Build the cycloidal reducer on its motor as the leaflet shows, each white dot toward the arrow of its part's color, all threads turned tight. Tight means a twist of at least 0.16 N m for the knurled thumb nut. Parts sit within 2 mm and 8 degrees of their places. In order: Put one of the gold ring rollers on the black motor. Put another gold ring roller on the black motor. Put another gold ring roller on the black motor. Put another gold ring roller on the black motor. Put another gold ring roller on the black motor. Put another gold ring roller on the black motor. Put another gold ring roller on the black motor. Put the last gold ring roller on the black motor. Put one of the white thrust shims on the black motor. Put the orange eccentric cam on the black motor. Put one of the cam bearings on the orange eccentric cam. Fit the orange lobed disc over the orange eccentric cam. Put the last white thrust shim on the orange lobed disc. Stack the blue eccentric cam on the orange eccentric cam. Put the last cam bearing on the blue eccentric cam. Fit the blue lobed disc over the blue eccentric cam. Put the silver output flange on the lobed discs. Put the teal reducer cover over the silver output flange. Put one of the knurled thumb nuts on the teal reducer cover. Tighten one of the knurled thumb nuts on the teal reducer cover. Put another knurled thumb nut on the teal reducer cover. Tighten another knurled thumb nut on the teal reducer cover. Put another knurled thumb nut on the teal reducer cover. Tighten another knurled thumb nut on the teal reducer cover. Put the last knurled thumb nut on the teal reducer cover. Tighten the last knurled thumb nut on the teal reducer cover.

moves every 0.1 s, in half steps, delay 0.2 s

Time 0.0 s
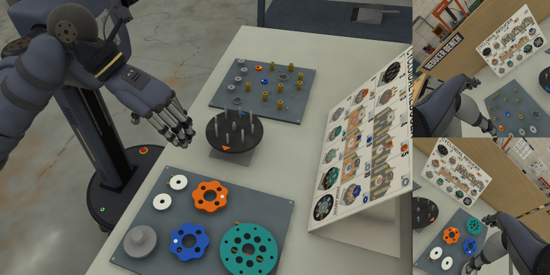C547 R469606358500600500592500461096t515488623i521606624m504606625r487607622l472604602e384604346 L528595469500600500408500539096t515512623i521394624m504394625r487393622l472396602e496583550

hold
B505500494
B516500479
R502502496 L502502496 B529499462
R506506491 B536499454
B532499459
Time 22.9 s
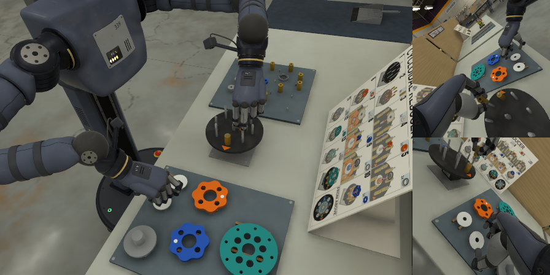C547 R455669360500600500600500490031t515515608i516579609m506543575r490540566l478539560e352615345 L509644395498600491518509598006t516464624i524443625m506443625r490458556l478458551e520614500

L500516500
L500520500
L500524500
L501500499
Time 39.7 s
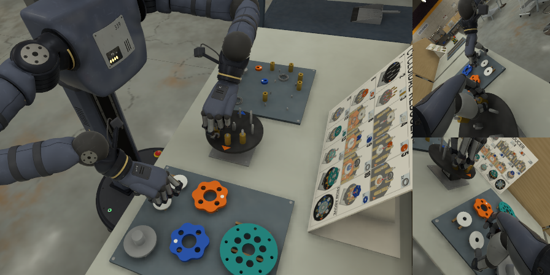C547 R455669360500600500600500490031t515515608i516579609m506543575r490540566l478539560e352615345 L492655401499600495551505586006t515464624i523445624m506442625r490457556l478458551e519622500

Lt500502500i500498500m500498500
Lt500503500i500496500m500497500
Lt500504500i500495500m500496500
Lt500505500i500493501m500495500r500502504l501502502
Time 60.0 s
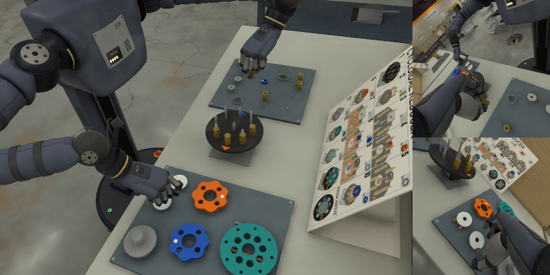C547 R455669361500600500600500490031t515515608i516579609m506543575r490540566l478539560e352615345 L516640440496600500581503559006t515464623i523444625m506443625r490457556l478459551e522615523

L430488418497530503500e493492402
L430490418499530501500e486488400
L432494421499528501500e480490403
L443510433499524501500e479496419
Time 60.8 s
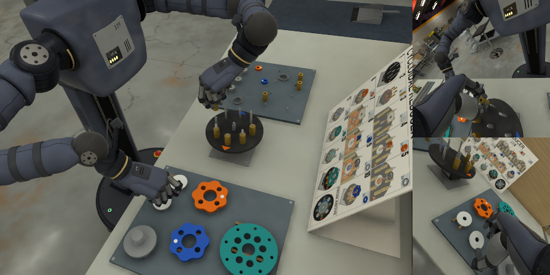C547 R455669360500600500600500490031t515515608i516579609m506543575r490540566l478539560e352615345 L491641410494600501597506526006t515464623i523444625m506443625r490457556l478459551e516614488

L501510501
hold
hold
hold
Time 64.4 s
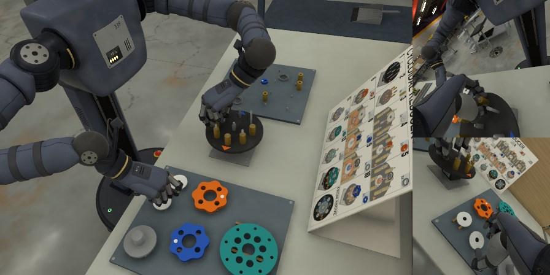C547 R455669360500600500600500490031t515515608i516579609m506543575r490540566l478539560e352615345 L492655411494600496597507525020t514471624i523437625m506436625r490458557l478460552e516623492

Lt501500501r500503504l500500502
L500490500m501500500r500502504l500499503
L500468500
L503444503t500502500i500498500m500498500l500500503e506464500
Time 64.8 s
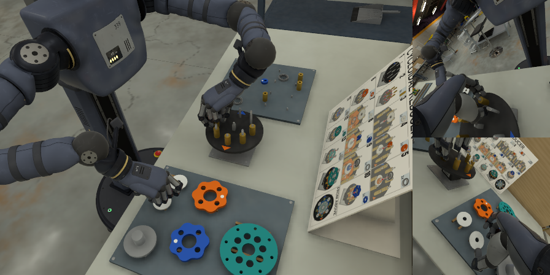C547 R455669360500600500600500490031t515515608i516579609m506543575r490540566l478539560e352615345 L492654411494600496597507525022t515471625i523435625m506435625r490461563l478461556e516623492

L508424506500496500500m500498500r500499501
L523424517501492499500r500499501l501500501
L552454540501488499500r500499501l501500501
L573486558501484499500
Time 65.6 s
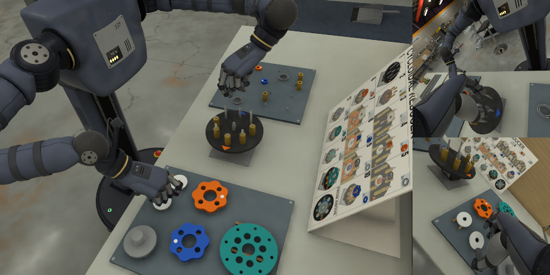C547 R455668361500600500600500490031t515515608i516579609m506543575r490540566l478539560e352615345 L511639425495600497592506539026t515473624i523433625m506433625r490460566l479461560e521615506

L580526563503484497500
L580530563501484499500
L579532561501484499500
L579532561503484497500e499502538
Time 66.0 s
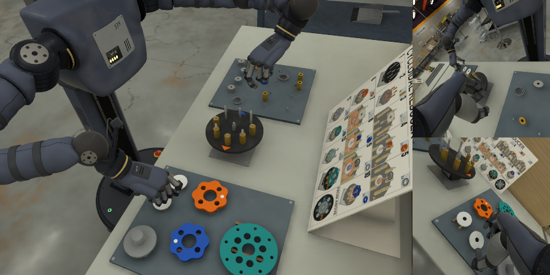C547 R455669360500600500600500490031t515515608i516579609m506543575r490540566l478539560e352615345 L529645439497600497587504550026t515473624i523433625m506433625r490460566l479461560e522617517

L579532561503484497500e500496533
L577530560503482497500
L576532558503484497500
L572532554501486499500
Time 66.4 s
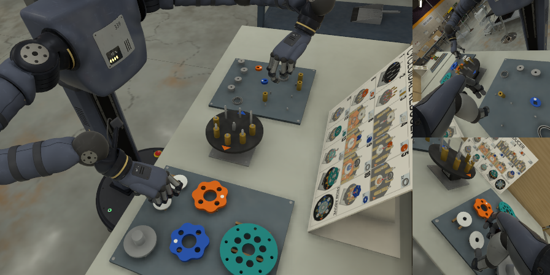C547 R455668360500600500600500490031t515515608i516579609m506543575r490540566l478539560e352615345 L546652452498600499580502560026t515473624i523433625m506433625r490460566l479461560e521617525

L561532547501488499500
L545534535502488496500
L524534518502490496500
L508528506
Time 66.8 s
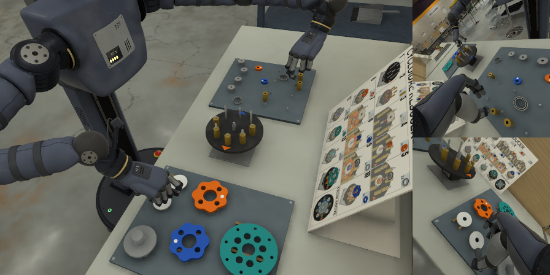C547 R455669360500600500600500490031t515515608i516579609m506543575r490540566l478539560e352615345 L559659462499600499573501568026t515473624i523433625m506433625r490460566l479461560e521619526

L501516501
L500508500
hold
hold
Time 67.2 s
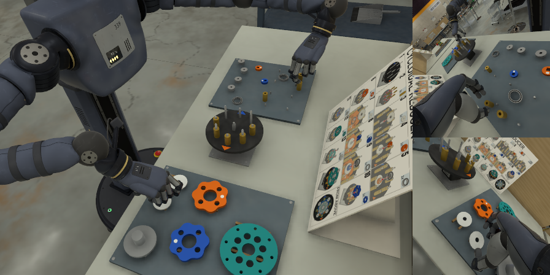C547 R455669360500600500600500490031t515515608i516579609m506543575r490540566l478539560e352615345 L560663463500600500572500570026t515473624i523433625m506433625r490460566l479461560e521620526

hold
L501516499500498500500
L500532497
L499534499
L500526500
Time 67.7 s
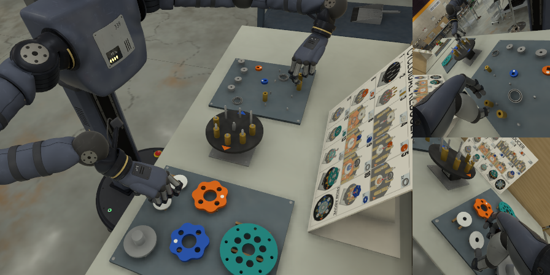C547 R455669360500600500600500490031t515515608i516579609m506543575r490540566l478539560e352615345 L560665463500600500571500570026t515473624i523433625m506433625r490460566l479461560e520622526

L500514500
L500504500
hold
Lt500494500i500504500m500505500
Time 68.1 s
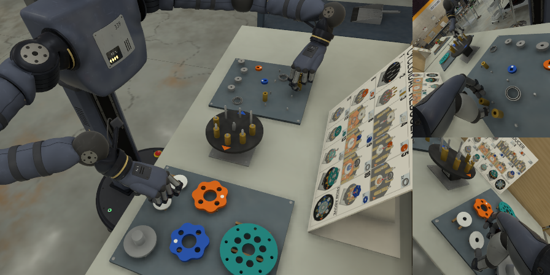C547 R455669360500600500600500490031t515515608i516579609m506543575r490540566l478539560e352615345 L560670463500600500571500570026t515473624i523433625m506433625r490460566l479461560e520624526

hold
Li500505500m500505500
Lt500495500i500505500m500505500
Lt500495500i500505500m500505500
Lt500495500i500505500m500506500
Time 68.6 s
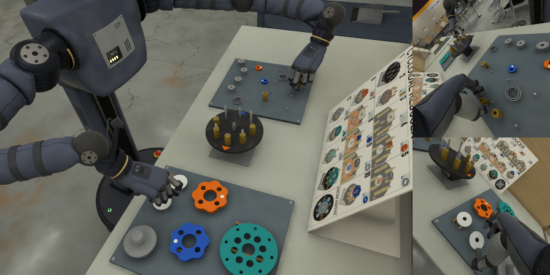C547 R455669360500600500600500490031t515515608i516579609m506543575r490540566l478539560e352615345 L560670463500600500571500570015t515468625i523437625m506438625r490460566l479461560e520624526

Lt500500499i500505500m500501500
Lt501492497i500503499m500504498l500500499
Lt502484494i499505497m499507496r500500497l500500497
Lt502480493i499506497m499508496
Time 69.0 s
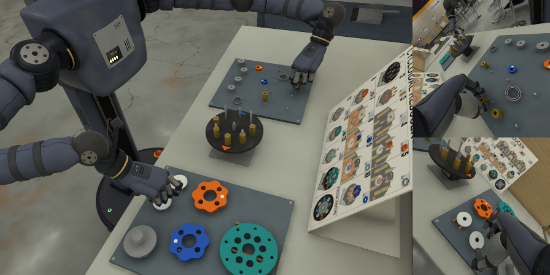C547 R455669360500600500600500490031t515515608i516579609m506543575r490540566l478539560e352615345 L560670463500600500571500570010t515467625i524442626m507441626r490460566l479461560e520624526

Lt501483494r500500497l501500497
Li498508497m500508496r500500497l501499498
Lm500509496r500500497l501499498
Lt500484494r500500497l500500498
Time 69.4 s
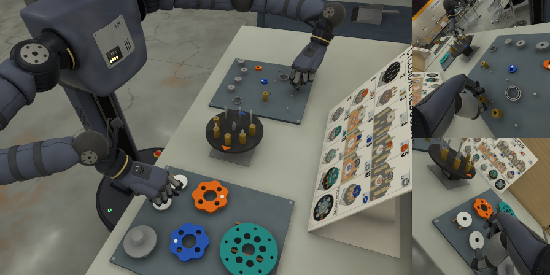C547 R455669360500600500600500490031t515515608i516579609m506543575r490540566l478539560e352615345 L560670463500600500571500570006t516463624i524442625m506442625r490460562l479460556e520624526

Lr500500497l500500498
L500488500t500483494i499509497l500500498
L500468500r500499498l500499498e503480503
L496442496m500509495l500499498
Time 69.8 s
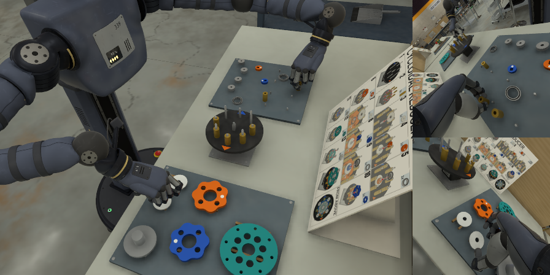C547 R455669360500600500600500490031t515515608i516579609m506543575r490540566l478539560e352615345 L560670463500600500571500570006t516463624i523442625m506442625r490460559l479460554e520623526

L489422488
L472422469500502503500t500482493r499499499l500499499
L452440443500504503500
L436458425500504503500e503488479
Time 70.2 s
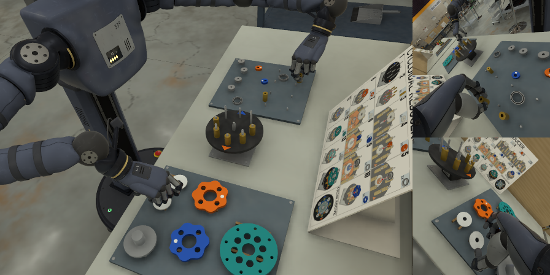C547 R455669361500600500600500490031t515515608i516579609m506543575r490540566l478539560e352615345 L559657461500600500571500570006t516463624i524442625m507442625r490459557l478459551e521617526

L431464419499504501500r500499499e503490473
L431466419497504503500e502494466
L432468421e502492460
L432468421500502503500e500490455
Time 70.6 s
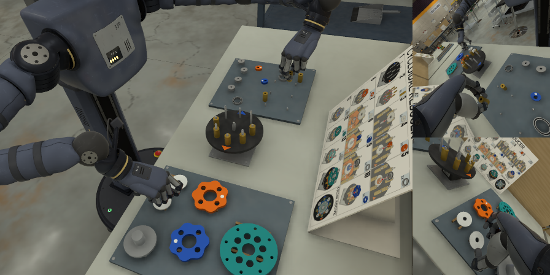C547 R455668360500600500600500490031t515515608i516579609m506543575r490540566l478539560e352615345 L545647445498600499574502568006t516463624i524442625m507442625r490458556l478458551e522615520

L431468419498504504500e499486448
L431470419497504503500
L432472421497504503500
L438480427
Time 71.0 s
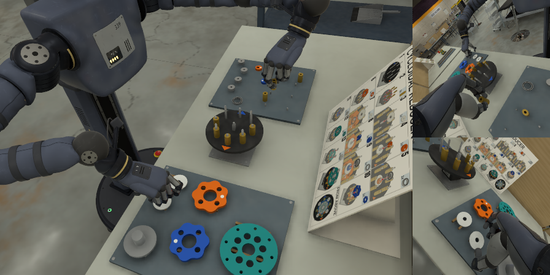C547 R455668360500600500600500490031t515515608i516579609m506543575r490540566l478539560e352615345 L531641428496600499575504566006t516463624i524442625m507442625r490458556l478458551e521613509

L444490434499502501500
L460504452499504501500
L479520476
L493524493
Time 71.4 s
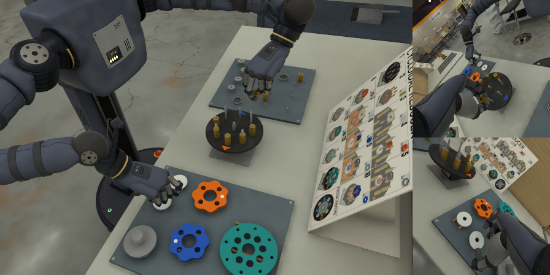C547 R455669360500600500600500490031t515515608i516579609m506543575r490540566l478539560e352615345 L518637413495600498577505564006t516463624i524442625m507442625r490458556l478458551e519612498

L499516499
L500506500
hold
hold
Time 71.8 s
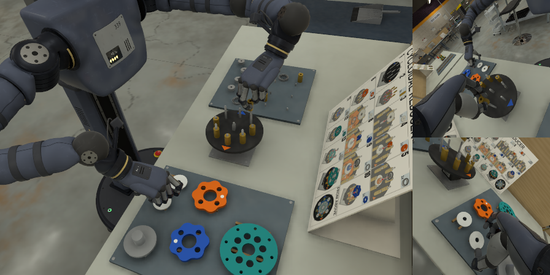C547 R455669361500600500600500490031t515515608i516579609m506543575r490540566l478539560e352615345 L516641411494600498577506563006t516463624i524442625m507442625r490458556l478458551e519614497

hold
hold
L500500503499500499500
L501502504496500496500
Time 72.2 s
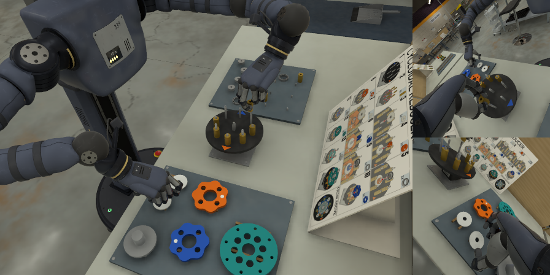C547 R455669360500600500600500490031t515515608i516579609m506543575r490540566l478539560e352615345 L516641411495600497577506563006t516463624i524442625m507442625r490458556l478458551e519614497

L503504503496500496500
L501506501
L501510501
L500512500
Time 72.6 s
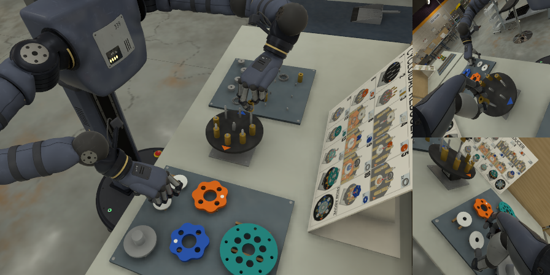C547 R455668361500600500600500490031t515515608i516579609m506543575r490540566l478539560e352615345 L516642411497600495577505563006t516463624i524442625m507442625r490458556l478458551e519615499

L499512501e501500507
L499512501
L500510500
L500512500
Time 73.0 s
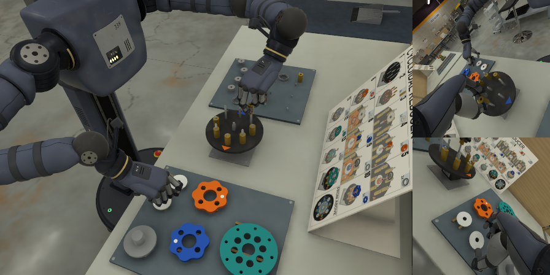C547 R455669360500600500600500490031t515515608i516579609m506543575r490540566l478539560e352615345 L516645411497600495577505563006t516463624i524442625m507442625r490458556l478458551e520616500

L500512500
L500512500
L500510500
L500510500
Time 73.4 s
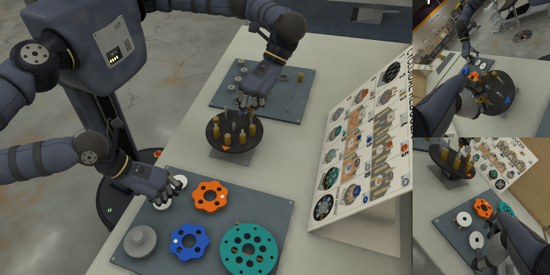C547 R455669360500600500600500490031t515515608i516579609m506543575r490540566l478539560e352615345 L516648411497600495577505563006t516463624i524442625m507442625r490458556l478458551e519617500

L500510500
L499510501
L499512501t500483494i497509497r500499500
L500512500
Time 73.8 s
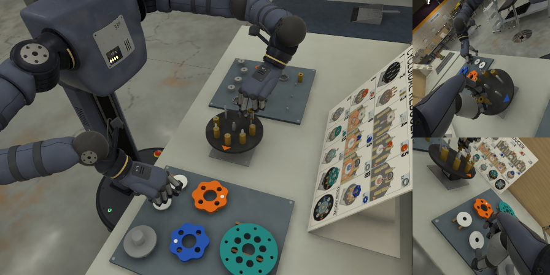C547 R455669360500600500600500490031t515515608i516579609m506543575r490540566l478539560e352615345 L516650411497600495577505563006t516463624i524442625m507442625r490458556l478458551e519618500

L500512500
L500510500
L500510500
L501510501
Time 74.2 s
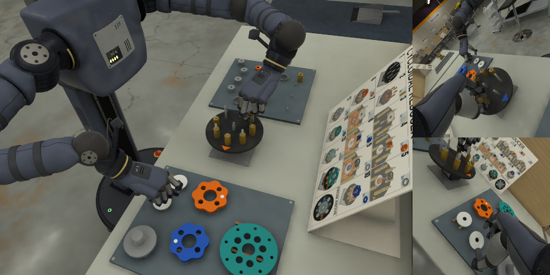C547 R455669360500600500600500490031t515515608i516579609m506543575r490540566l478539560e352615345 L516652411497600495577505563007t515463624i523442625m507442625r490457556l478458551e519620500

L500512500
L500510500
L499506501
hold
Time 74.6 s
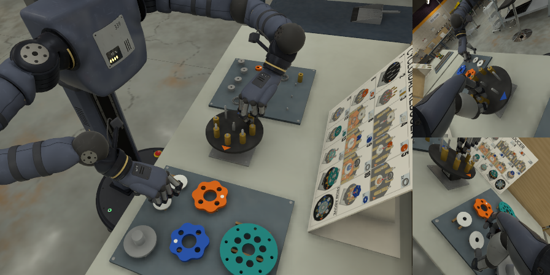C547 R455669360500600500600500490031t515515608i516579609m506543575r490540566l478539560e352615345 L516655411497600495577505563007t515463624i523442625m507442625r490457556l478458551e519621500

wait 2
L500504500t500491497i499505498m500505498
Lt500501500i500501500m500501500
Lt500502500i500498500m500498500
Lt500502500i500497500m500497500
Lt500503500i500496500m500496500
Lt500506500i500494500m500494500r500501502l500501501
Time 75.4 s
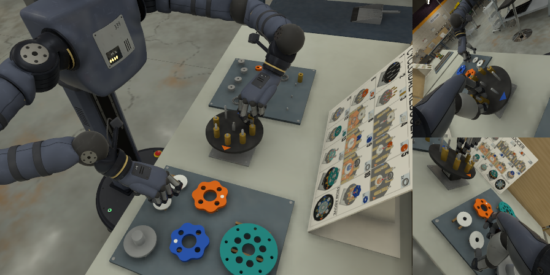C547 R455669360500600500600500490031t515515608i516579609m506543575r490540566l478539560e352615345 L516655411497600495577505563010t515466624i523441625m507440625r490457556l478458551e519621501

Lm500496500r500500504l500500503
L500498500i500498500r500502506l500501503
Lr500501503l501502506
Lr500500502
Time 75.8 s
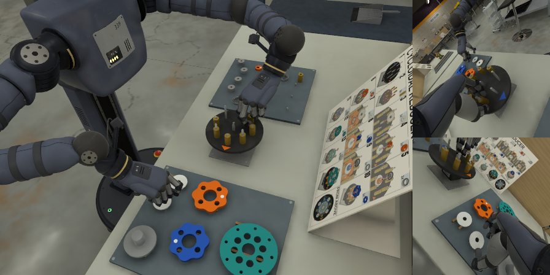C547 R455669360500600500600500490031t515515608i516579609m506543575r490540566l478539560e352615345 L516655411497600495577505563022t515471624i523435625m507435625r490458559l478458553e519621501

L500486500r500500502l500500503
L500464500l500500502
L501438504500496500500t500502500i500498500m500498500r500500502
L505422509500488500500r500500502e506460513
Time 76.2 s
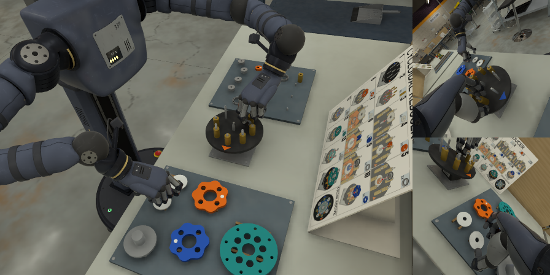C547 R455669360500600500600500490031t515515608i516579609m506543575r490540566l478539560e352615345 L516653411497600495577505563022t515472624i523435625m507435625r490459563l478460558e519620500

L520434525500478500500e511462533
L538468552501470501500r500501501e512484564
L551500570501464501500r500501501e509504588
L557516576501462501500e505510592
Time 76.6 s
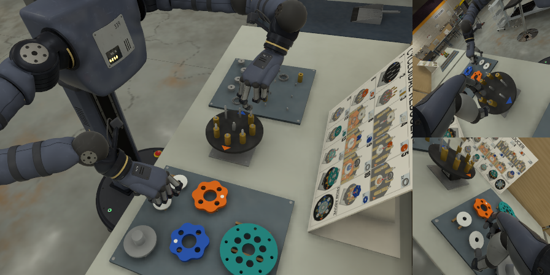C547 R455669360500600500600500490031t515515608i516579609m506543575r490540566l478539560e352615345 L521639417498600495567505574026t515473624i523433625m507433625r490459565l478461559e521614508

L555524574501462501500e499512589
L553526571503464500500e494510586
L553524571503464500500
L554524573503462500500
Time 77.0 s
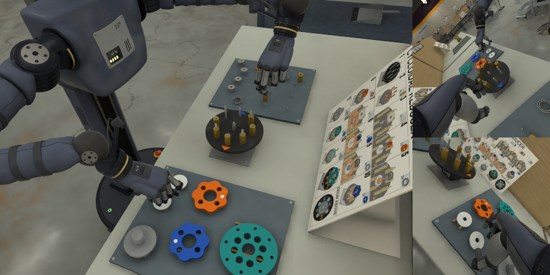C547 R455669361500600500600500490031t515515608i516579609m506543575r490540566l478539560e352615345 L531643431498600496547505588026t515473624i523433625m507433625r490460566l478461559e521616527

L554524573501462501500
L554524573503464500500
L554524573501464499500
L554524573501462499500
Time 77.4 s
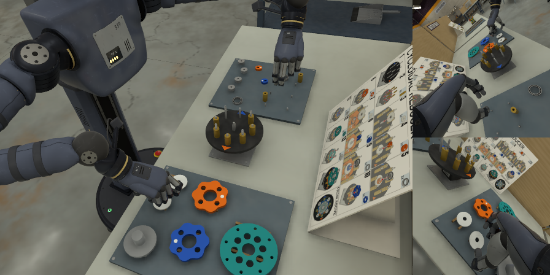C547 R455668361500600500600500490031t515515608i516579609m506543575r490540566l478539560e352615345 L543648446498600497520504598026t515473624i523433625m507433625r490460566l478461559e518617542

L554524573503462500500e477492558
L553524571503464500500
L550526568503466500500
L543530561503468500500
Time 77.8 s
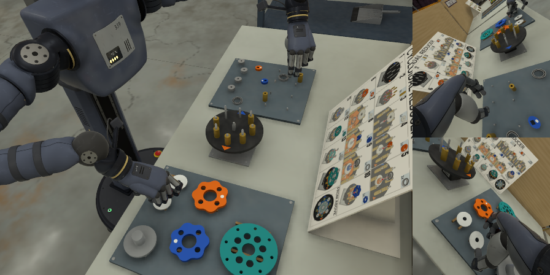C547 R455668360500600500600500490031t515515608i516579609m506543575r490540566l478539560e352615345 L555653462499600498492502600026t515473624i523433625m507433625r490460566l478461559e513617554

L533532543501472499500
L516534521501480499500
L505526506501488499500
L501516501501494499500
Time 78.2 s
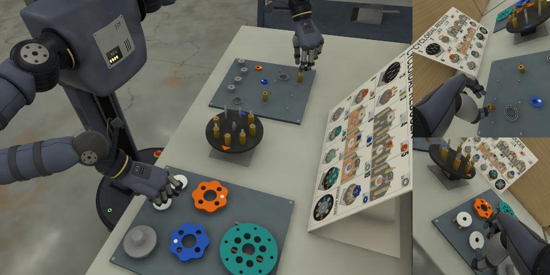C547 R455669361500600500600500490031t515515608i516579609m506543575r490540566l478539560e352615345 L563660473500600499471501596026t515473624i523433625m507433625r490460566l478461559e510618560

hold
hold
hold
L500518500500498500500
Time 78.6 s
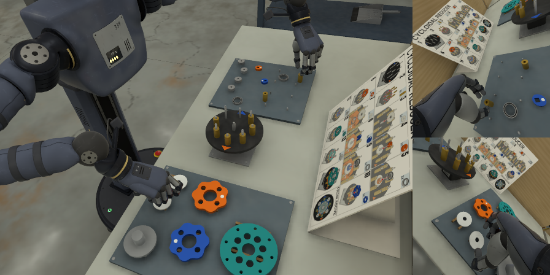C547 R455669360500600500600500490031t515515608i516579609m506543575r490540566l478539560e352615345 L563663473500600500467500594026t515473624i523433625m507433625r490460566l478461559e510618560

L501534499
L501538499
L500530500
L499516501
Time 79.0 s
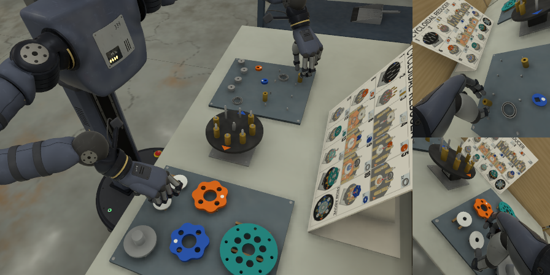C547 R455669360500600500600500490031t515515608i516579609m506543575r490540566l478539560e352615345 L563668473500600500466500594026t515473624i523433625m507433625r490460566l478461559e510620560

hold
hold
Lt500496500i500504500m500504500
Lm500505500
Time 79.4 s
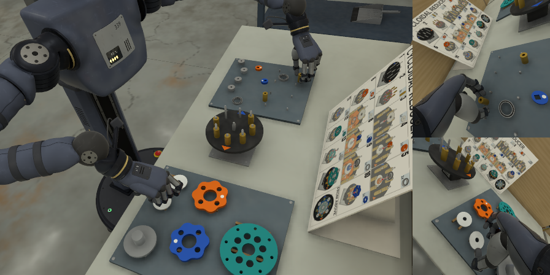C547 R455669360500600500600500490031t515515608i516579609m506543575r490540566l478539560e352615345 L563671473500600500466500594026t515473624i523433625m507433625r490460566l478461559e510621560

Lt500496500i500505500m500505500
L500500500t500496500i500505500m500505500
Lt500496500i500505500m500505500
Lt500496500i500505500m500505500
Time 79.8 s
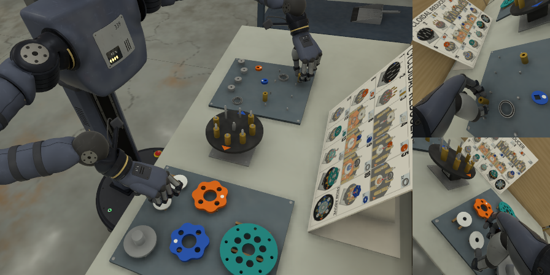C547 R455669360500600500600500490031t515515608i516579609m506543575r490540566l478539560e352615345 L563671473500600500466500594015t515469624i523439625m507439625r490460566l478461559e510621560

Lt500496500i500505500m500505500
Lt500501500i500506500m499500500
Lt500493498i499503499m499503498
Lt501485495i499505497m499507496r500500497l500500498
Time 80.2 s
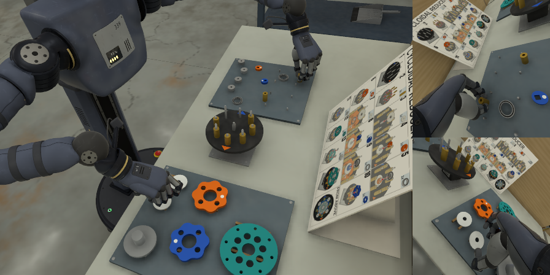C547 R455669360500600500600500490031t515515608i516579609m506543575r490540566l478539560e352615345 L563671473500600500466500594010t515468625i524444626m506442626r490460566l478461559e510621560

Ll501500497
Lr500500497
Lt501487496i498507498r500500497l501499498
Lm500507497r500500497l500500498
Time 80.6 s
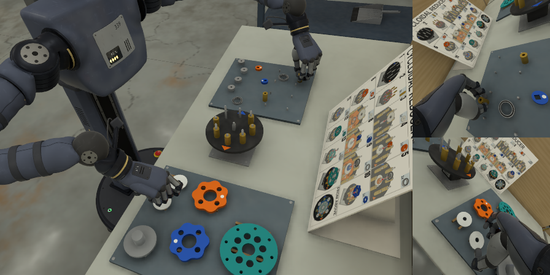C547 R455669360500600500600500490031t515515608i516579609m506543575r490540566l478539560e352615345 L563671473500600500466500594007t515465624i524443625m506443625r490460563l479460556e510621560

Lr500500497l500500498
L500496500
L500480500r500499497l500499498
L499462499
